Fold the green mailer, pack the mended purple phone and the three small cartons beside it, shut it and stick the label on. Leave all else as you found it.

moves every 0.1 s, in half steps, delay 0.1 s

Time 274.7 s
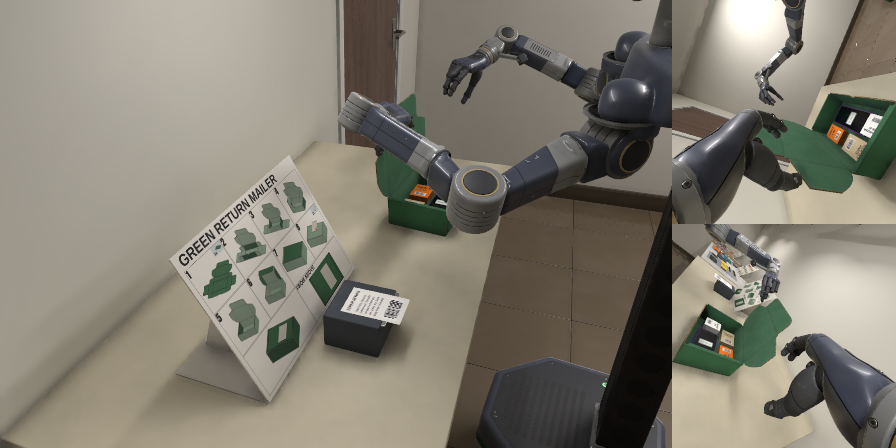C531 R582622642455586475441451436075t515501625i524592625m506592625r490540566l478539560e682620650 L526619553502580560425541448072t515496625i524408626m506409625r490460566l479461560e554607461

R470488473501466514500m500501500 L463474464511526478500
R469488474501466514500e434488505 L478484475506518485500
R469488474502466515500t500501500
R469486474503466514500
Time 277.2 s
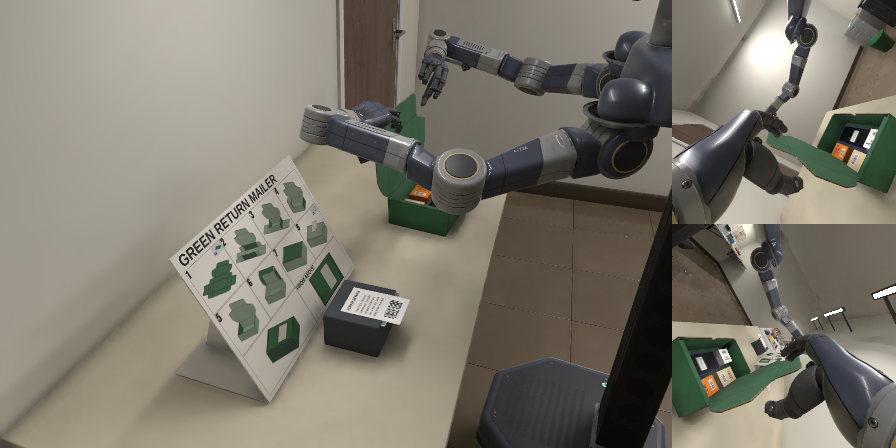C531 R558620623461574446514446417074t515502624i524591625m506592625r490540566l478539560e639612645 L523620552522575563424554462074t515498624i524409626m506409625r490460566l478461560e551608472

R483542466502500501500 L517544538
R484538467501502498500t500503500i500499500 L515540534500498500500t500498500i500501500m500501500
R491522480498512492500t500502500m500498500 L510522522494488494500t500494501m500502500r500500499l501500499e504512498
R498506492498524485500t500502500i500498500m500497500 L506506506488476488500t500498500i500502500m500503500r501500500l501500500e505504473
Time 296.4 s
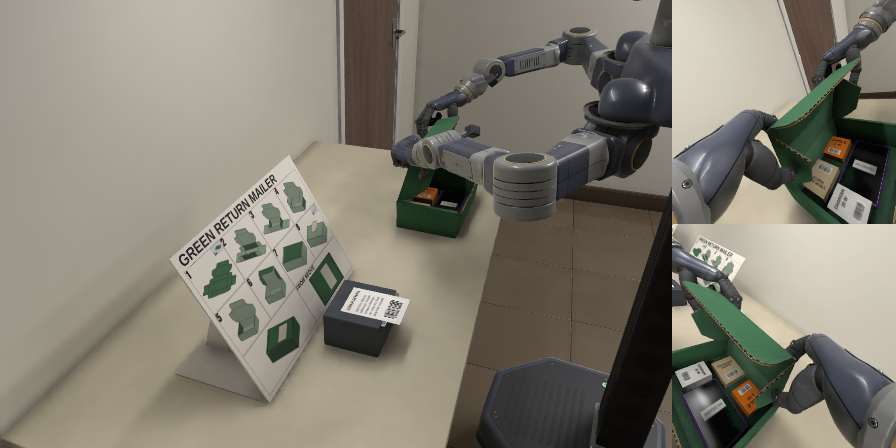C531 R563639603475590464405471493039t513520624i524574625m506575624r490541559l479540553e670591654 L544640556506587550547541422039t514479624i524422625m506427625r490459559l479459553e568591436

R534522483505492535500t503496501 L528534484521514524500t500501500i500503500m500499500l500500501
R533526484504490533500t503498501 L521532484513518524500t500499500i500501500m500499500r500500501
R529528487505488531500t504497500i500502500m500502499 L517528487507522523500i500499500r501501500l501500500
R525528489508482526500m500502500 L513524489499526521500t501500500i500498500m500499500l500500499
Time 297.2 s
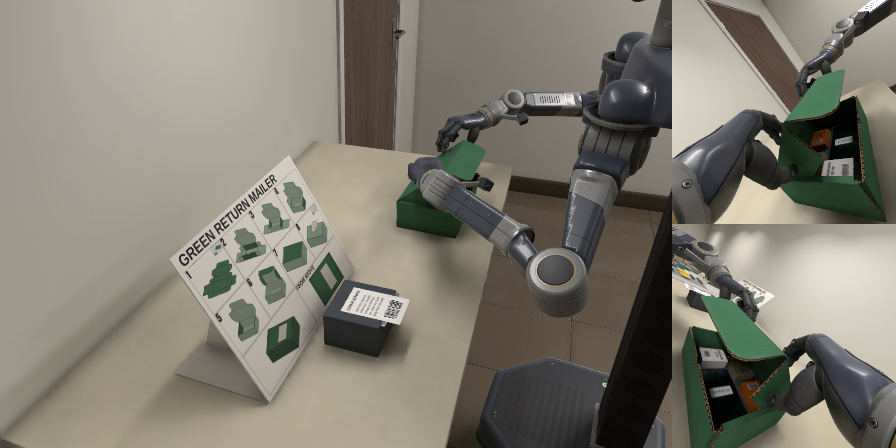C531 R574649599450580466429440463053t517512624i524580625m506580625r490541566l479539559e692634641 L551650551498582557500557418046t514481624i524416625m506425625r491460559l478459553e585633433

R510512503523472500500t498498500i500503500m500503500 L501510494482524515500i500499500m500494500l501502503e462468510
R508510502524474498500t498500500 L490488501482508503500t501506501i500497500m500494501r499499504l501502503
R505506503522478494500t498499500i500503500m500503500 L479462508484492493500t501505501m500496501r499500504l500501503
R493486508514492488500t499499500e465446535 L478446510487488490500t500504500i500499500r499500504
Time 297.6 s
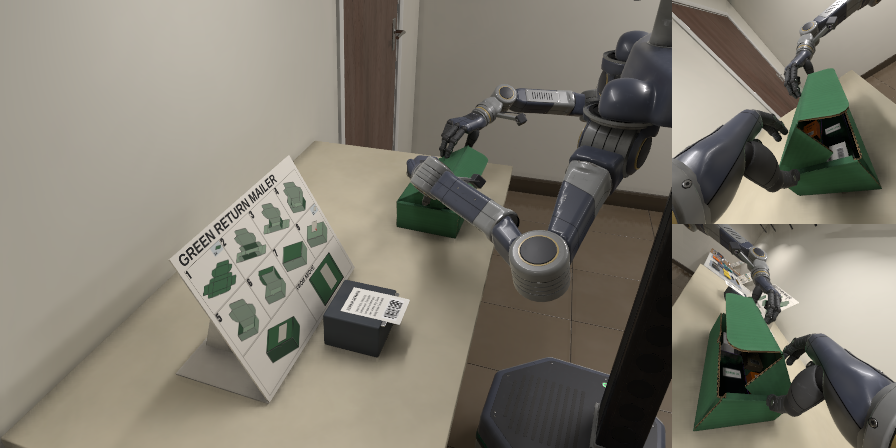C531 R575652600458586471438449440059t515511624i523586625m506583625r490541566l479539559e687631644 L548648551499589546493546411060t515489625i524412625m506416625r490459563l479461556e576623435

R482462510504506481500t500498500i501501501m500502500e462426540 L484442507493488491500t500503500i500501500m500497500r500500502l500500502
R480448509499512483500t500498500e467430532 L491440504499490495500i500502500r500500502l500500502
R484444507497512489500t500498500m500502500e478444522 L495440501501492494500t500502500i500501500
R490442506496510495500e486454515 L497442501501494494500
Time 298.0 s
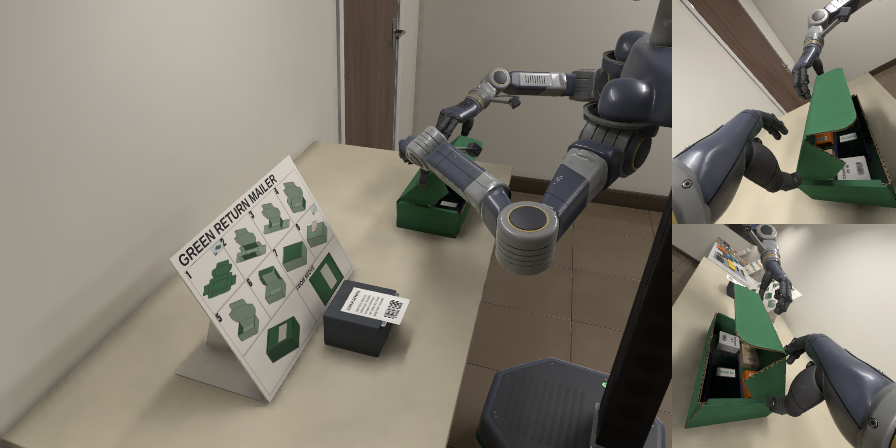C531 R572642602466591474429458444062t515508624i524587626m506585625r490541566l479539559e680616651 L545635552501590543502543410064t515492625i524414625m506414626r490460565l478461559e571611435

R495440504494508499500t500498500m500502500e494462510 L497446501502494497500
R496440502494506499500 L499466502l500500501
R496446502496506500500t500499500
R499468502
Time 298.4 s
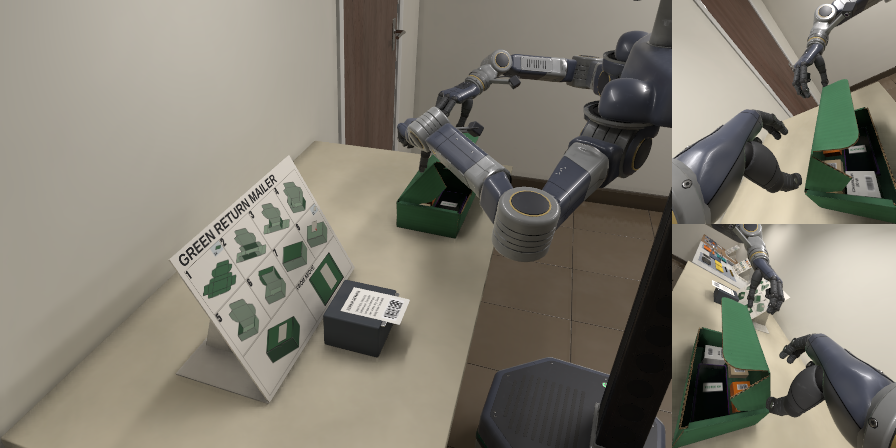C531 R570631603466590472426456449065t515507624i524587626m506587625r490541566l479539559e679610653 L545628552502590544505543410064t515493625i524414625m506414625r490460566l478461559e570607435

R501490498 L501500498
R503498499500500500500
hold
R503492499 L500502500498500499500t500505500i500495500m500495500
R501456498 L483516506487500495500m500494500
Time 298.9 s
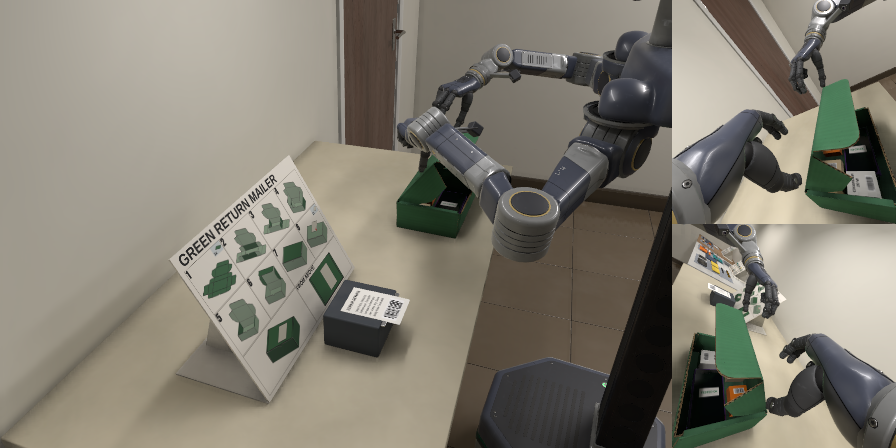C531 R570628603466590472425456450065t515507624i524587626m506587625r490541566l479539559e679607653 L545628552502590544505543410064t515493625i524413625m506413625r490460566l478461560e570607435

R502422497500502500500e491448507 L462532512475500492500m500496500
R506422482497512498500e501426505 L455538517469500489500t500507500i500493500m500493500
R511442469495518497500e512430503 L458536517471500490500e454458558
R510468476496514500500e504476500 L476520509481502496500e473472537
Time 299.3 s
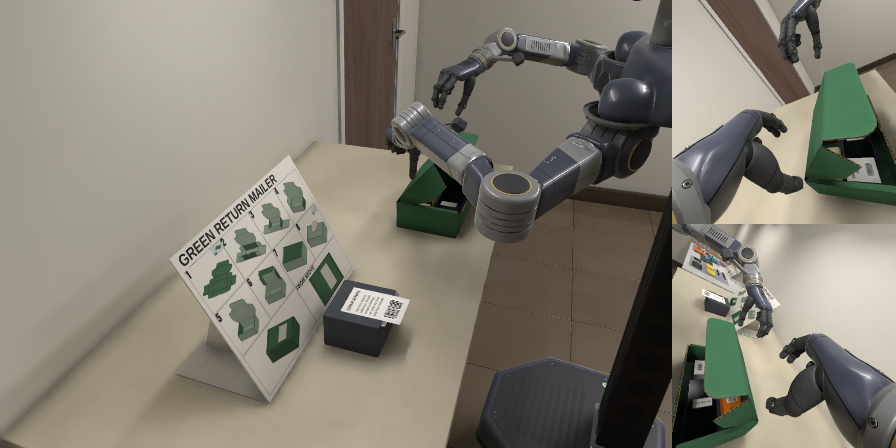C531 R571614601466590473422457455065t515507624i524587626m506587625r490541566l479539559e679594654 L537635555509596526507526404080t515501625i524405626m507405626r490460566l478461560e560599446

R506488490e490530501 L495504501e491492515
Re481556500
Re478562498
R504502489498508499500t500499500i499501499m500501500e483540497 L492514505494500499500t500505500i500495500m500495500
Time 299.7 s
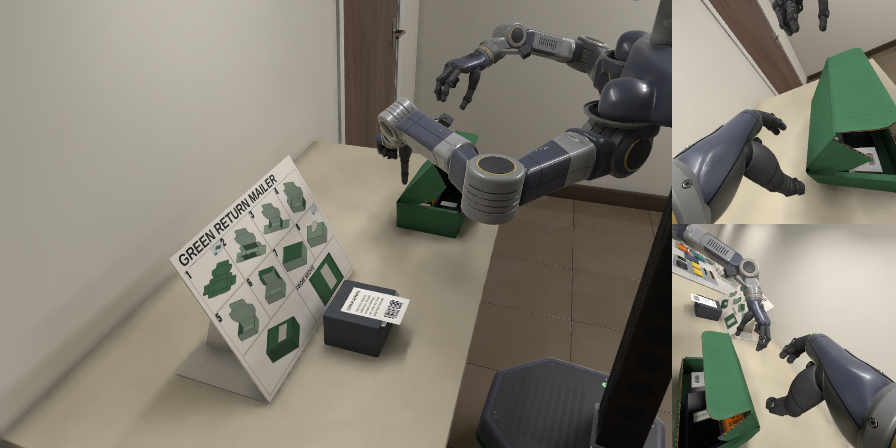C531 R571611599464589473420456459065t515507624i524587626m506587625r490541566l479539559e677603654 L535637555510597521507520402085t515503625i524403626m507403626r490460566l478461560e559598448

R512500465495522497500e496498500 L477540512482500494500
R518498450493532496500m500501500e505452503 L478564517481500493500e483496532
R520498447493534496500t500499500i500501500 L495580516489500496500
R520500442490534497500t500499500i500501500m500501500 L506580513
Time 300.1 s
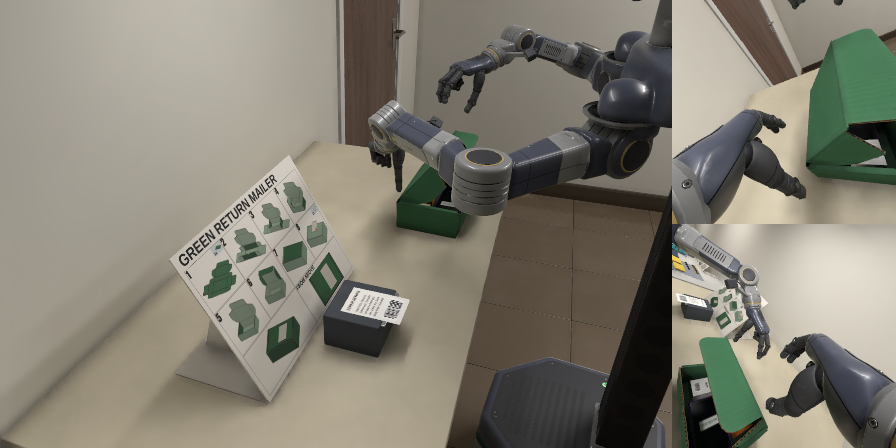C531 R574611591462589476413457476066t515506624i523587625m507588625r490541566l479539559e677596654 L531648558513599510507510401095t515508624i524398625m507398626r490460566l478461560e555599456

R520500440490534497500t500499500 L510572511
R516500442490534497500t500499500i500501500m500501500 L512558507
R512502444490534497500t500499500 L513544505
R504522446490528497500 L516530500
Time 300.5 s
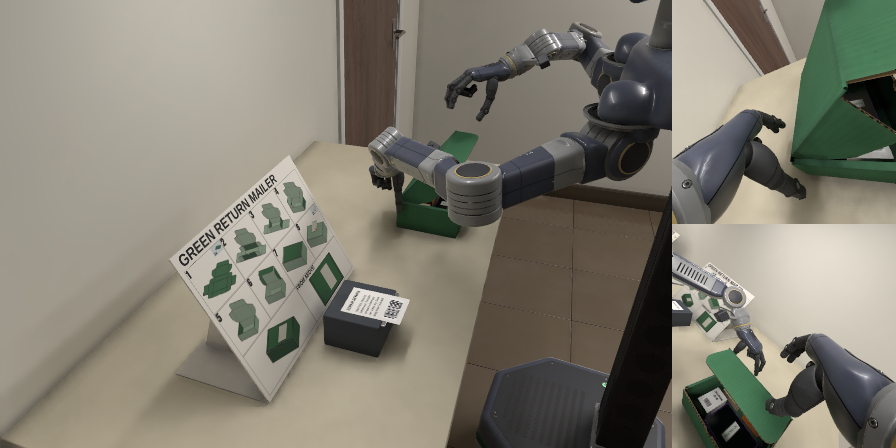C531 R577612579459589481409458501068t515505624i523589625m507589625r490541566l479539559e663586653 L533663560514599510507509401095t515508624i524398626m507398626r490460566l478461560e555607458

R486554452494518499500 L522518494
R482556464497510501500 L518508492
R491528483
L505498499
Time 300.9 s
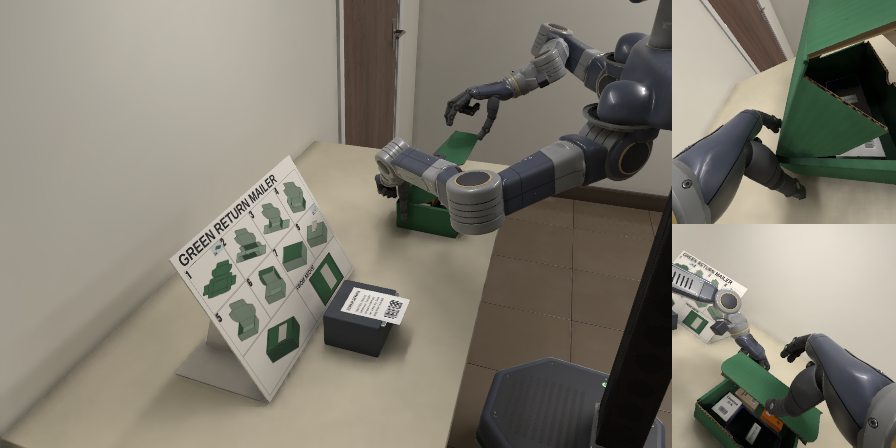C531 R574621570457589482410459514069t515505624i523589625m507589625r490541566l479539559e647589650 L536667559514599510507509401095t515508624i524398625m507398626r490460566l478461560e556608456

Li500501500
hold
hold
hold
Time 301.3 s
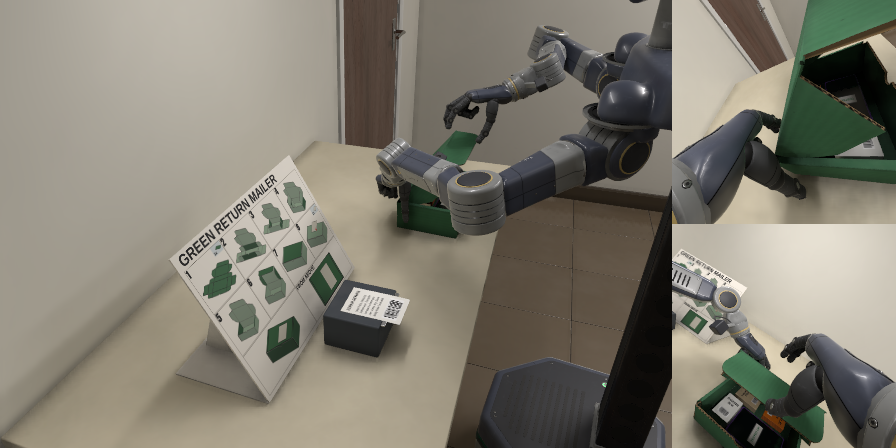C531 R574621570457589482410459514069t515505624i523589625m507589625r490541566l479539559e647589650 L537667559514599510507509401095t515508624i523399625m507398626r490460566l478461560e556608456

R503498499 Li501500500
hold
R503498499
hold
Li500499500
R503502499
R509512496
R512524495e496514500
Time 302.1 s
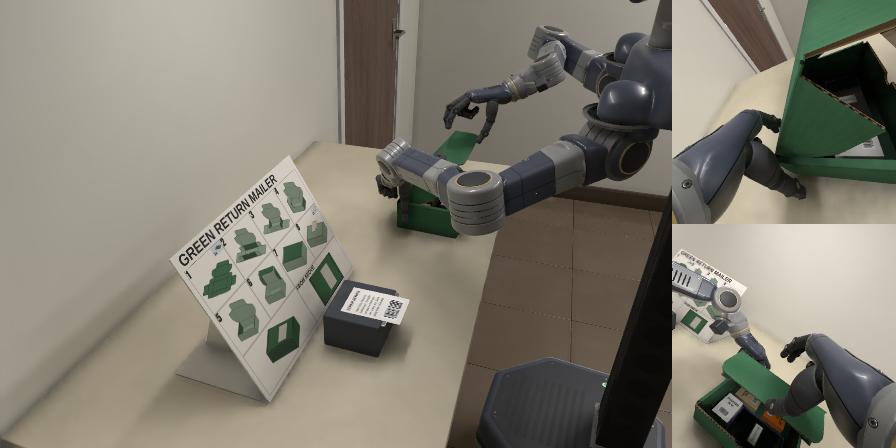C531 R575622570457589482410459514069t515505624i523589625m507589625r490541566l479539559e647589650 L537666559514599510507509401095t515508624i524397625m507398626r490460566l478461560e556608456

R500528500e497516501 Li500501500
R488528505e501520503
R492532505e502522501
R502534501
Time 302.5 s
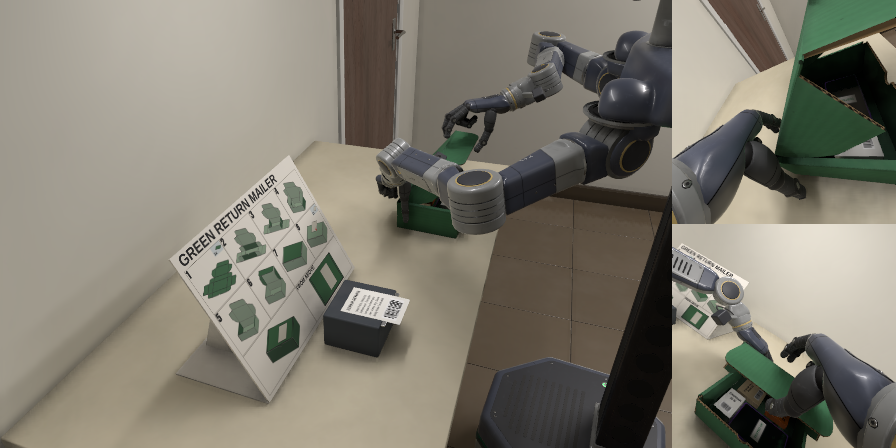C531 R574629570457589482410459514069t515505624i523589625m507589625r490541566l479539559e646593650 L537667559514599510507509401095t515508624i523399625m507398626r490460566l478461560e556608456

R508536498
R509536496
R507536497
R504538498
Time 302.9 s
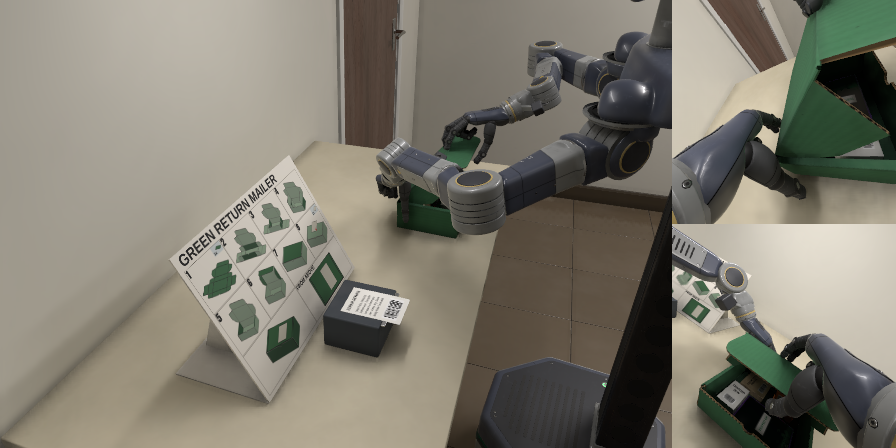C531 R575637570457588482410459514070t515505624i523590625m507589625r490541566l479539559e646601650 L537666559514599510507509401095t515508624i523398625m507398626r490460566l478461560e556608456

R497536501e501520498
R490532506
R480524509
R474520512
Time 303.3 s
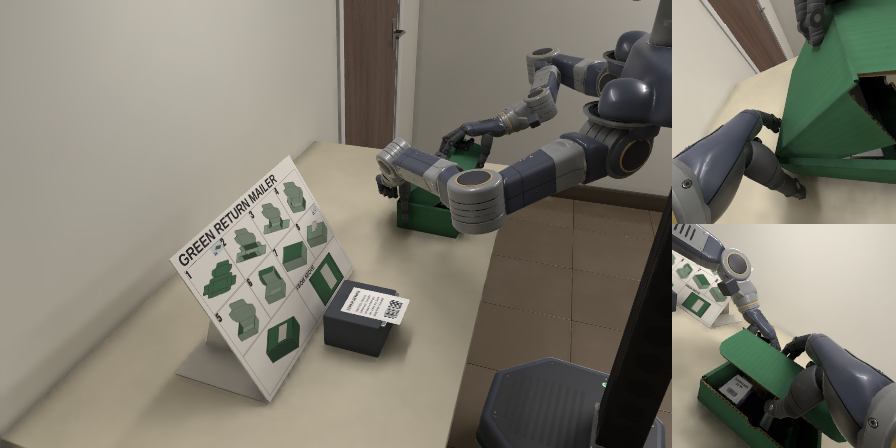C531 R573643571456588482410458514074t515501624i524591625m507590625r490540565l479539559e647605650 L536666559513599510508509401095t515508624i522398625m507398626r490460566l478461560e556608456

R478514510i500498501
Rt500505501i500498501 Li503501500
Rt501507501r499500502
Ri500498500m500498500 Li505501501
R492512502t501512501i500496500m500496500r500500499l500500498
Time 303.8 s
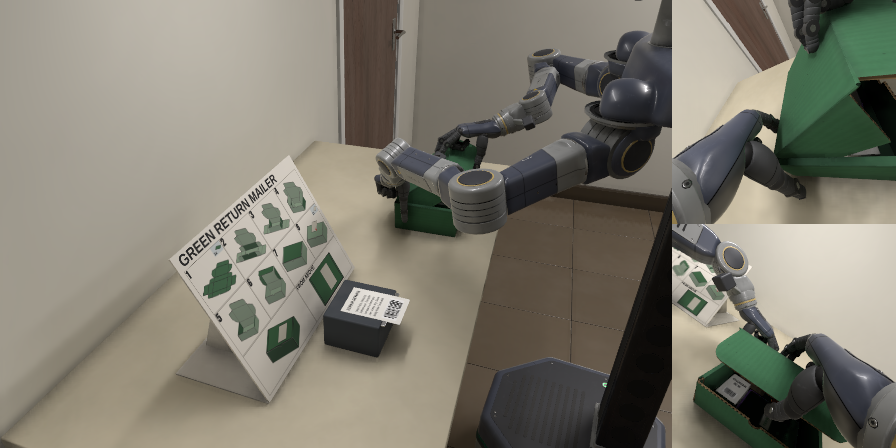C531 R571643572456588484410458513075t514499624i524589626m507589625r490540564l479539559e647605650 L536666559513599510509509401095t515508624i519398625m506398626r490460566l478461560e556608456

R496510500r500500497l501500497 Li506501501
R513504494496494495500 Li507503501
R532496486496488495500r500500497l501501497e523482512
R534474483497488498500t500509501r500500497e515466506 Li507503501
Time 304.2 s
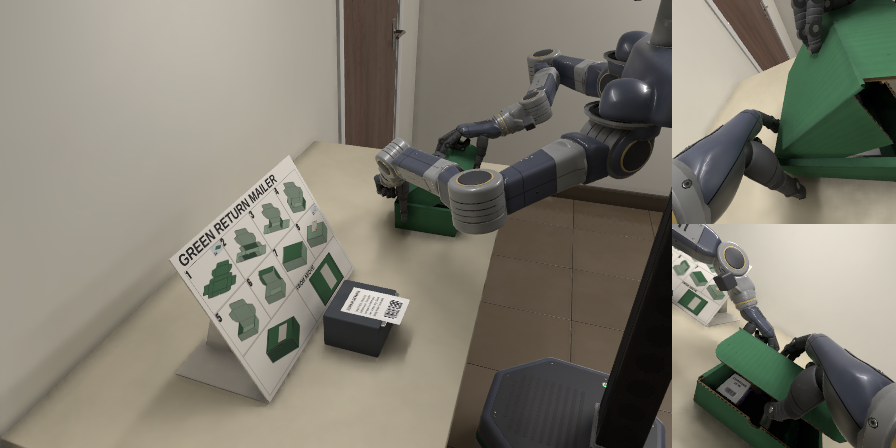C531 R573644571457588482410459511073t515502624i524590626m506589625r490540562l479539556e649604651 L536666559514599510509509401095t515508624i523398626m506398626r490460566l478461560e556608456

R524454484498492499500i500494500m500495500l500500498 Li503501500
R510446487i500494500m500495499r500501497l500500498 Li498500500
R499446490i500497500m500497500r500501498l500501498 Li496499499
R487450495t500495500i500504500m500504500r500500504l500499504e490450494
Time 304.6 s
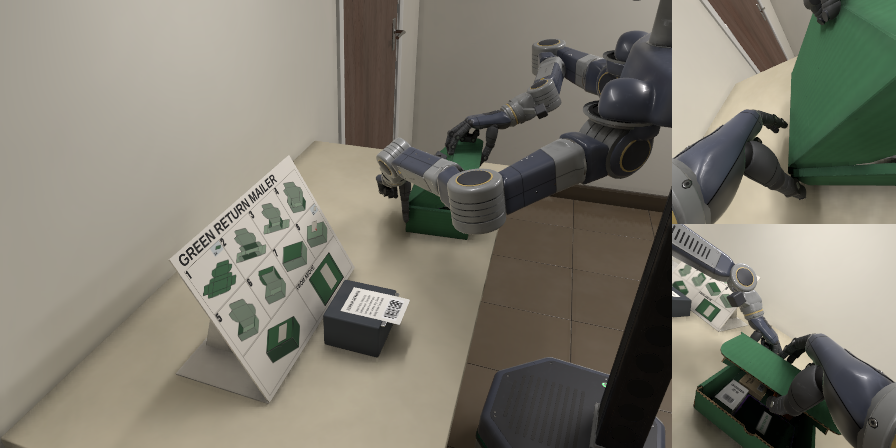C531 R576634568458589479409459508061t515509625i524585626m506585625r490541559l478540554e648595651 L537666559514599510507509401094t515508624i526400626m506398626r490460566l478461560e556608456

R476452497i500505500l500499504
R509510501 Li500499500
Rr500500502l501500502
Rr500500502
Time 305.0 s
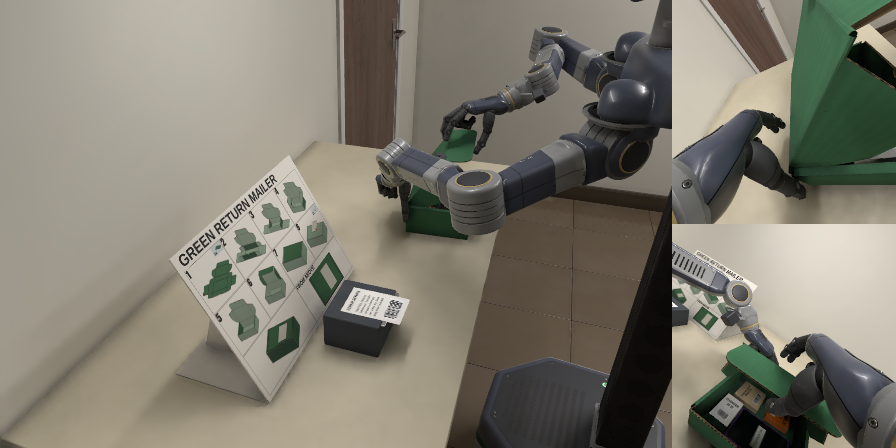C531 R576632568459589479409460507070t515505625i524589626m507589625r490540563l478539557e648593651 L536667559514599510507509401095t515508624i524398625m506398626r490460566l478461560e556608456

Rr500500502l501500502
R501500498r500500502
R492490498l500500501
R470456499
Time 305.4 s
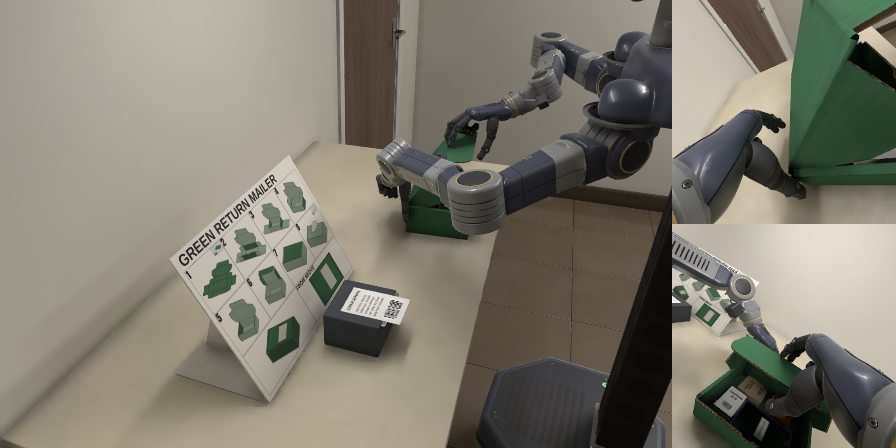C531 R576631568459589479409459508070t515504625i524589626m506589625r490540566l479539559e648593651 L537666559514599510507509401095t515508624i524398625m506398626r490460566l478461560e556608456

R456434499 L500500500
R473456498
R494486499
hold
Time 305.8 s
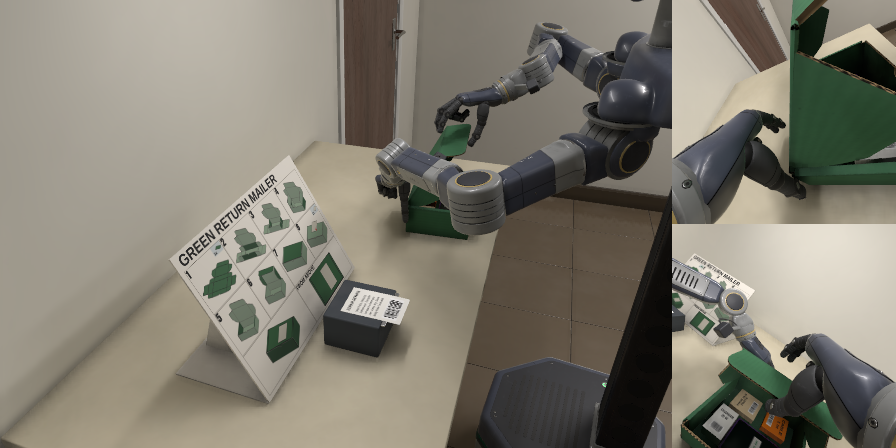C531 R569622568459589479409460507070t515504625i524589626m506589625r490540566l479539560e646586649 L536667559514599510507509401095t515508624i524398625m506398626r490460566l478461560e556608456

hold
hold
R511494493500494500500t500498500i500502500m500503500e510488503 L506498490500494500500
R519486488500490500500t500496500i500504500m500504500 L510498483500488500500
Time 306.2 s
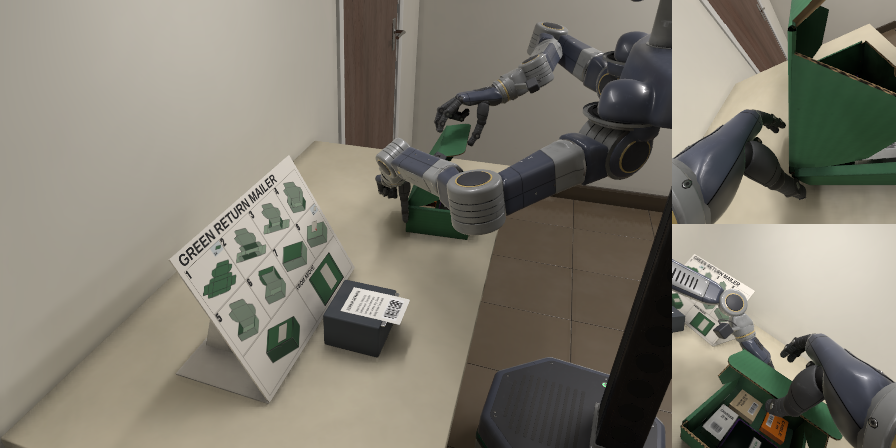C531 R569622568459589479409459507070t515504625i524589626m506589625r490540566l479539560e647585649 L536667559514599510508509401095t515508624i524398625m506398626r490460566l478461560e556608455

R512476491 L514498480499486502500
R498472492500498500500t500497500i500503500m500503500 L513498482500488500500
R485474494 L513498487500492500500
R478480494 L512500491500494500500
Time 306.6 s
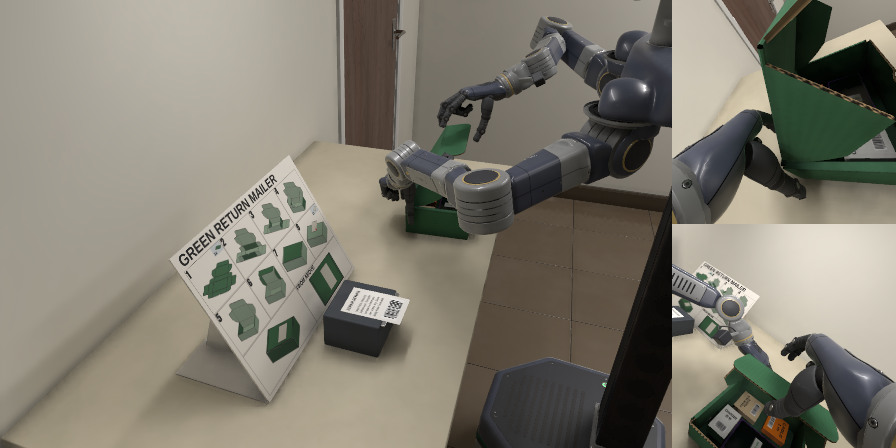C531 R570617566460589477409459503079t515500625i524594626m507594625r490540566l479539560e646581649 L539666555513599511517509402095t515508624i524398625m506398626r490460566l478461560e558605451

R474490494 L513500494
R473498495 L513500494
R476508497e482504491 L509500496
R480512498
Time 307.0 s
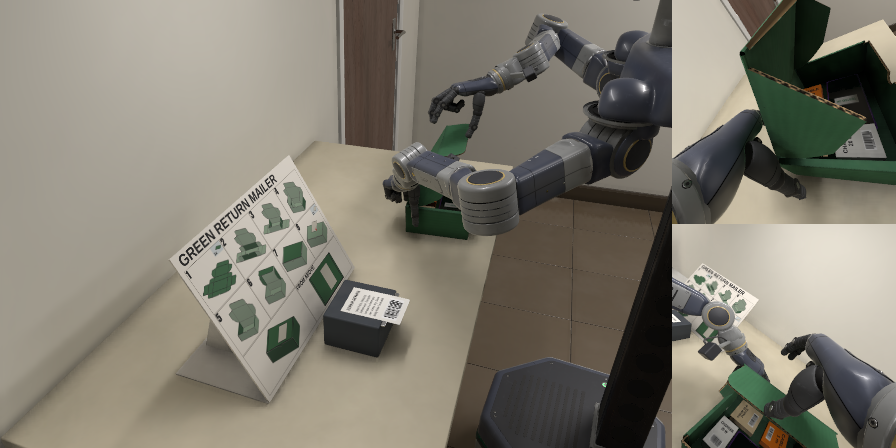C531 R564615565460589477409460503080t515499625i524594626m507594625r490540566l479539560e642581647 L541667554512599511519509402095t515508624i524398625m506398626r490460566l478461560e559604449

R489508498
hold
hold
hold
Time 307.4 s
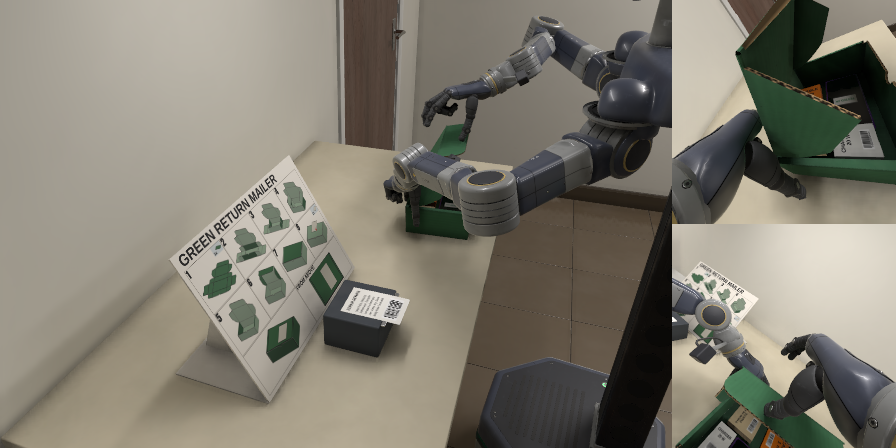C531 R561617565460589477409460503080t515499625i524594626m507594625r490540566l479539560e641582647 L541667554512599511519509402095t515508624i524398625m506398626r490460566l478461560e559604449

hold
R512514495
R522528490
R528532489
R528530491t500499499
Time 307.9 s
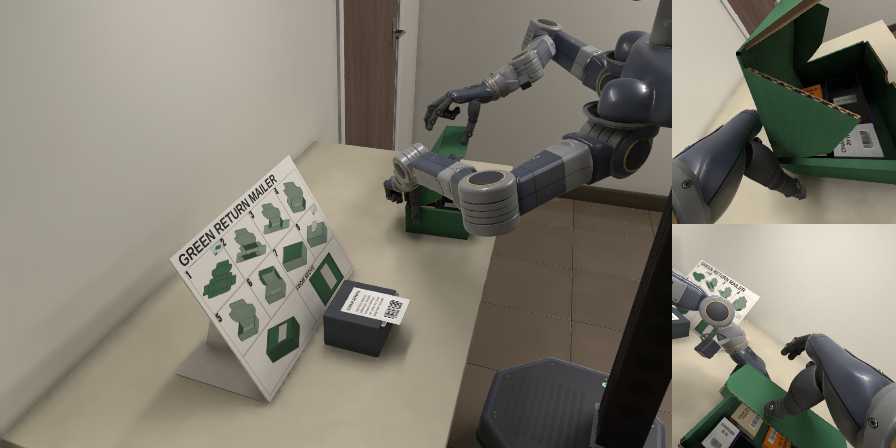C531 R563620564460589477409460503079t515500625i524594626m507595625r490540566l479539560e640584647 L541667554512599511519509402095t515508624i524398625m506398626r490460566l478461560e559605449

R527532493e499522502
R526534495e501520503 Li500501500
R525534494
R520534493
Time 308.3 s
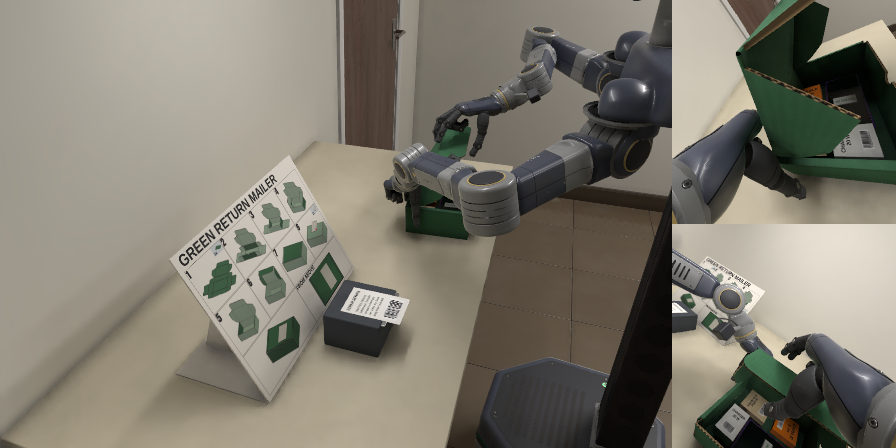C531 R570628562460589477409459503080t515499624i524594626m507595625r490540566l479539560e640591647 L541667554512599511519509402095t515508624i524399625m506398626r490460566l478461560e559605449

R515536495
R511544497
R500550500m499498501e501532503 L502500501i501500501
R492542502
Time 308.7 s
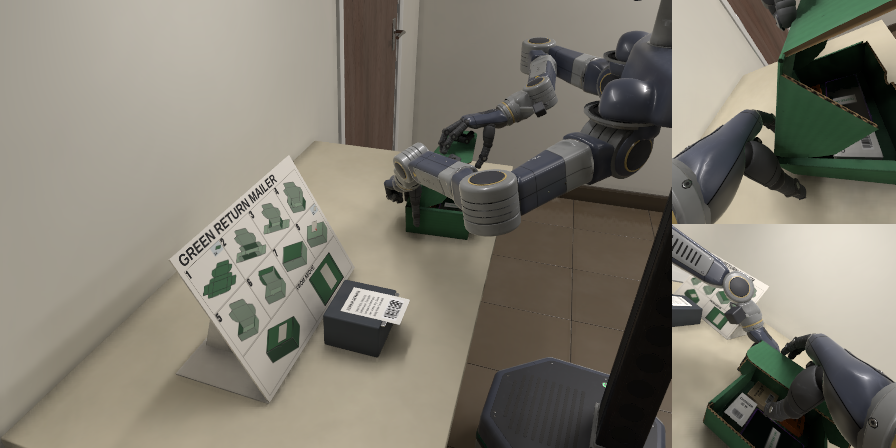C531 R572637561459588477409459503081t515499624i524596625m507595625r490540566l479539560e640599647 L541667554512599511519508402095t515508624i523399625m506398626r490460566l478461560e559604449

R485536505
R479534508
R482526508t500501501
R484520507t500502501r500500503 Li503503501
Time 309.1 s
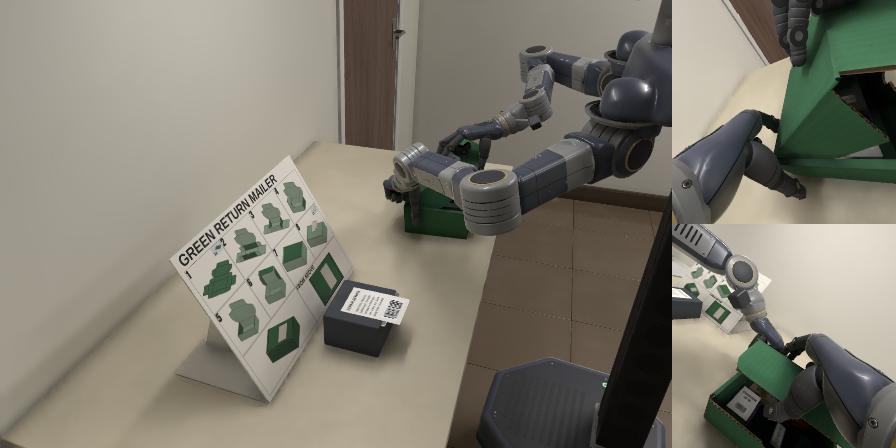C531 R570642561458588478409458503082t515497624i524595626m506594625r490540564l479539560e640603647 L540666553512599511521509403096t515508624i519396625m506398626r490460566l478461560e559604449

Li504504501
Rt501507502r500500504 Li505505502
Rt501508502 Li506505502
Rt501509502r500501504
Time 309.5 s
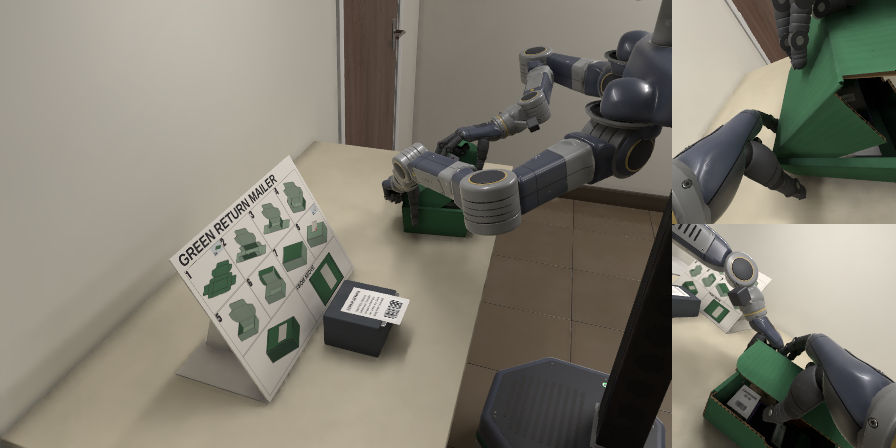C531 R570642562458588479410458503086t515494624i524595626m506594625r490539564l479539560e639603647 L540666554512599511521509403096t515508624i519395624m506398626r490460566l478461560e559604449

R491512504t501504502i500505500m500506500r500501504 Li507507502
R496492502t501498501i500509500m500512500r500501505 Li508508502
R500468500t501503502i500505500m500505500r500502505e503464507
R503452499t502500500i500505499m500506500e504452505 Li508505501e501504498
R507442497t501502501i500501500m500499500e508450507
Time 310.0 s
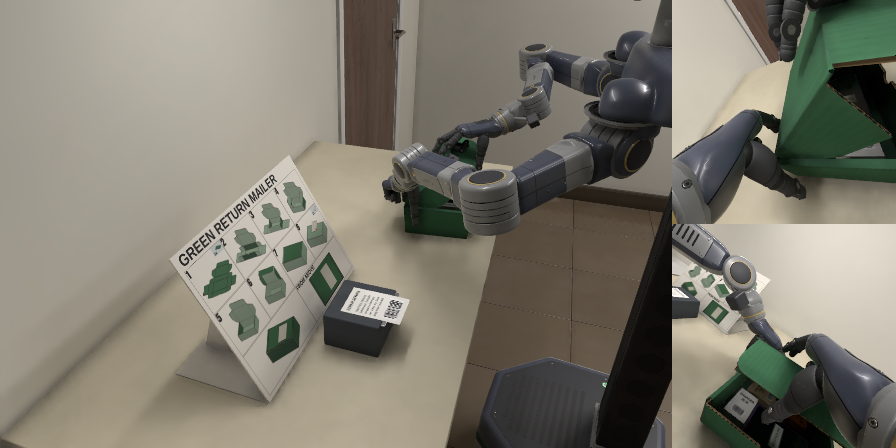C531 R569638562459589478409459503094t515493625i524602625m506602626r490541568l479539560e639596647 L540667554513599511520509402093t515508624i525402626m506398626r490460566l478461560e559605449

R508440498t500499500i499500500r500500499e508448502 Li503501500
R505440499t499503500i500494500m500497499r500499497 Li502499500
R496442502500498500500i500495500m500496500 Li501497500
R485448505t500503500i500495500m500492500 Li500497499
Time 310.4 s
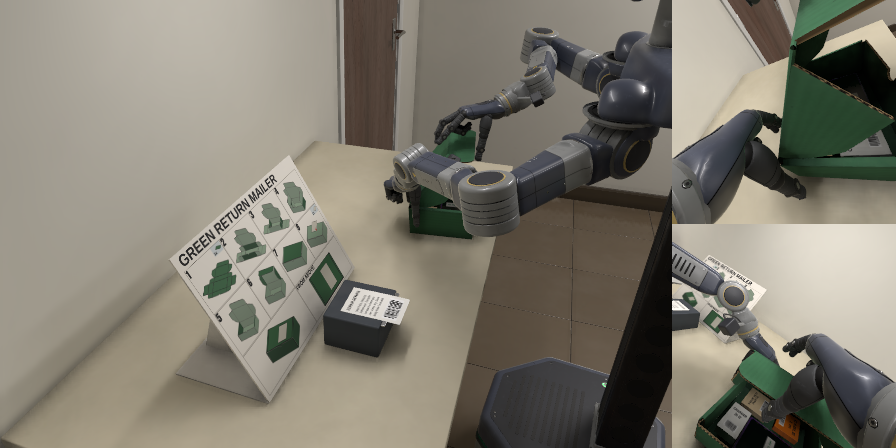C531 R570625562460589477409459503090t515495625i523599626m506601625r490541567l479539560e641586647 L541667554512599511519508402093t515508624i529402626m506398626r490460566l478461560e559605449

R473456510500496500500t500504500i500495500m500495500 Li499498499
R465466512500494500500i500494500m500495500e511478502 Li498499499
R476480509499496502500t500504500m500496500e507486500 Li498496498
R493494503t500499500i501500500m500499500 Li497494498
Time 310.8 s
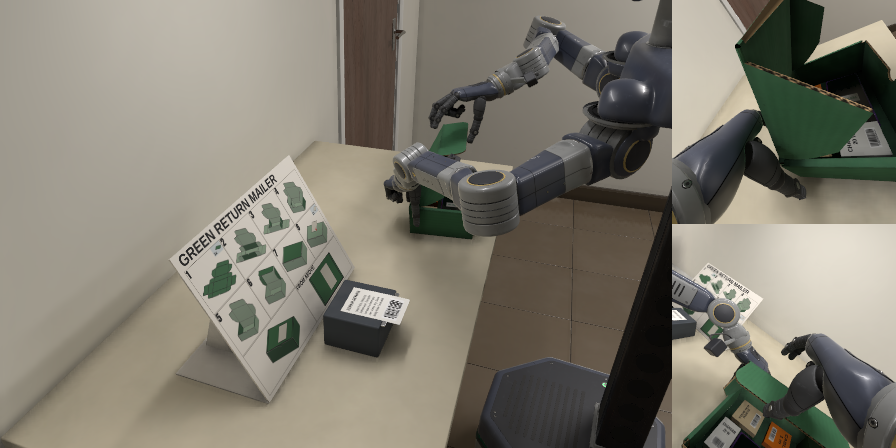C531 R564616564461589476408460500080t516499625i523593625m506594625r490540566l479539560e643581647 L541667554512599511519508402093t515508624i527403627m506398626r490460566l478461560e559604449

Rt499506501i500498501m500497500r500500499l500500499 Li497495498
R503500499m500498500r500500498l500500498
Rt500507500i499496500m500497500r500500497 Li499497499
Rt500505500i500497500m500498500l501501498
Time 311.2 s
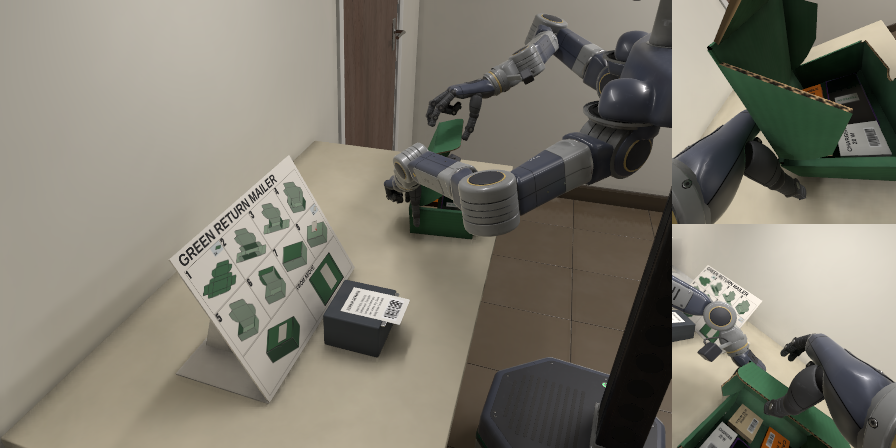C531 R563616564460589476409459500072t515504626i524591626m506591625r490540565l478539558e643581647 L541667554512599511519509402093t515508624i523402627m506398626r490460566l478461560e559605449

R501496503501502498500t500496499i500502499m500501500r500500502l501500502 L504498498500498500500
R497490510502506497500t500496499r500500502l500500502 L510498494500496500500
R490490513503506495500t500496499r500500502 L513498494502494501500e503484490
R485496510503506495500 L514500492500494500500i501496499e502482492
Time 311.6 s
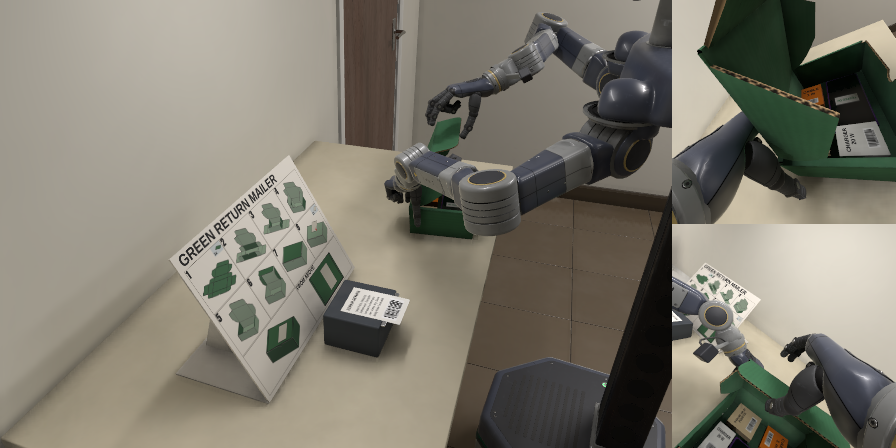C531 R562615565462590478408461502074t515503625i524591625m506591625r490540566l479539559e643578646 L542667553512599512521509403093t515508624i523402627m506398626r490460566l478461560e560603448

R483504506504504493500 L511500493500496500500e502494497
R484512504506502490500 Li501497498
R490516501507502488500 Li501498498
R498518499509504489500 Li501498498
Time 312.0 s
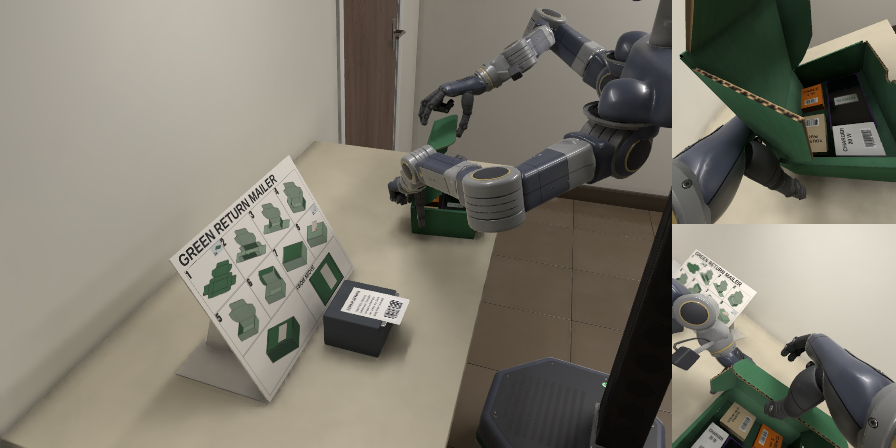C531 R559617567467593482406467503076t515501624i524592625m506592625r490540566l478539559e639576644 L543667552512599512524509403095t515508624i523399626m506398626r490460566l478461560e560602447

R502520497510504487500t499501500 Li501497498
R505522496508502486500 Li501496497
R504522498508502486500e481486484 Li501495497
R504522498508502486500e481486484
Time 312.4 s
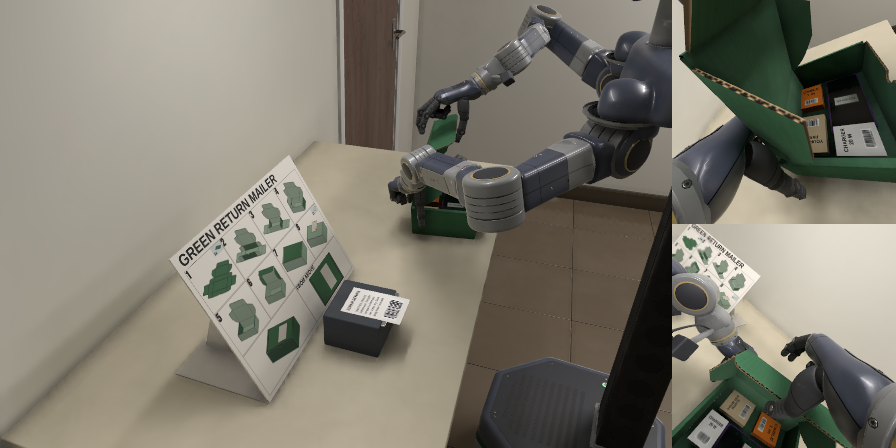C531 R559622566477597489403477504075t515502624i523592625m506592625r490540566l478539559e634573640 L544667552512599512524509403095t515508624i524398625m506398626r490460566l478461560e560602447

R503522499506502485500t501504500i500497500m500498500e480494483 Li500500501
R504522500506500485500t501515501i500492501m500493500r500500498l501500499e484498488 Li500502502
R505520499505500487500t500506500i500494500m500495500r500501500l501500500e484498488
R508520498505502487500t500503500i500495500m500495500r500500501 Li500502501
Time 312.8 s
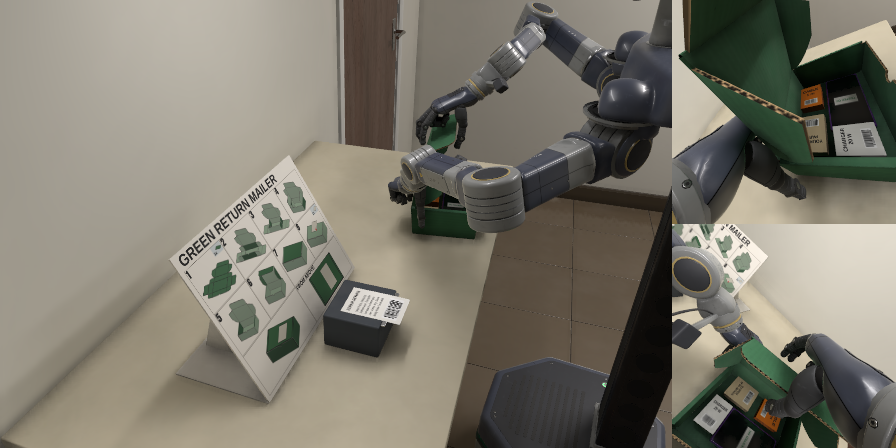C531 R560627567488599494401488504062t515510625i523587626m506587625r490540565l479539559e631571637 L543667552512599512523509403096t515508624i524397625m506398626r490460566l478461560e560602447

R510520499504500486500t500502500i500490500m500489500r500500501l500500501
R512520500502500485500t500503500i500499500
R511518502501500487500t500499500m500499500
Rt500515499i499492500m500494499r500500499l500500499
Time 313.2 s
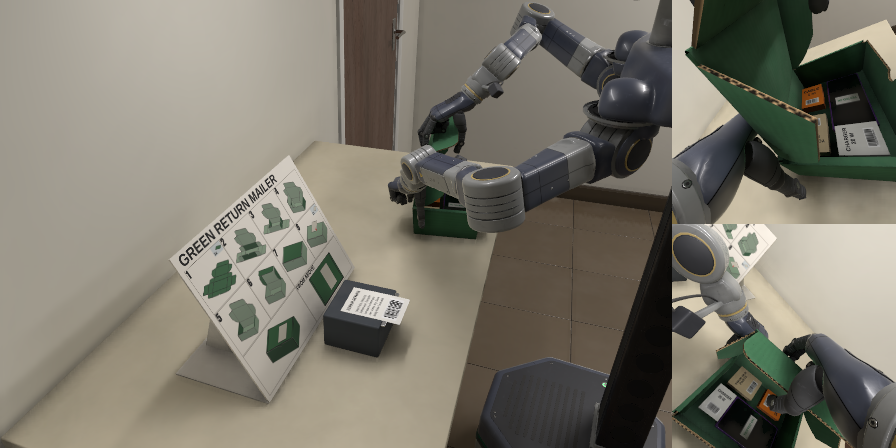C531 R561630566497600496400497504059t515510625i524586625m506582626r490540565l479539560e628572636 L544667552512599512523509403095t515508624i524398626m506398626r490460566l478461560e560602447

Rt502531494i499482498m500485496r500500498l500500497
R506512501t503542489i499476497m500478494r500500497l501500497
Rt502534491i498475497m500478494r500500497
Rt500523494i498475496m500477493r500501498l501501498
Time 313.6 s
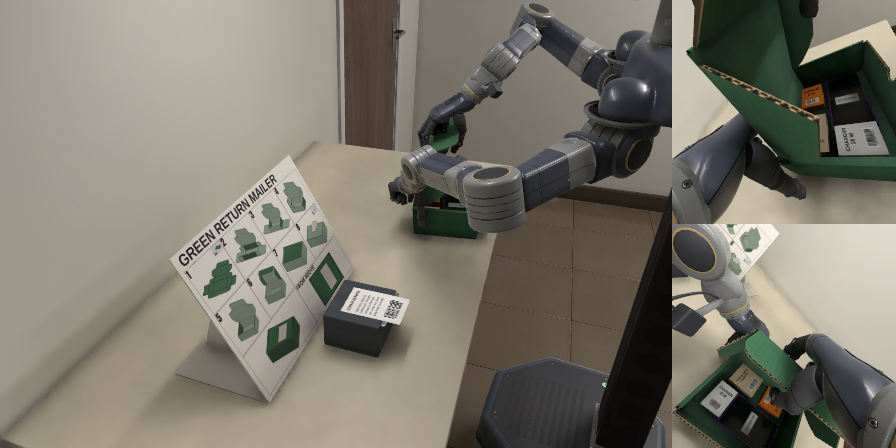C531 R561631566497600497400497504040t518529620i524585625m506582625r490542562l479539557e628572636 L544667552512599512523509403095t515508624i524398626m506398626r490460566l478461560e560602447

Rt499515497r500501498l501500498
Rt499510499i499481498m500482496
R506510501t500503500i500493500m500494499r500499500l500500501 L502498501
R509508501t501500500i500500501m500499500r500499501 L498496499
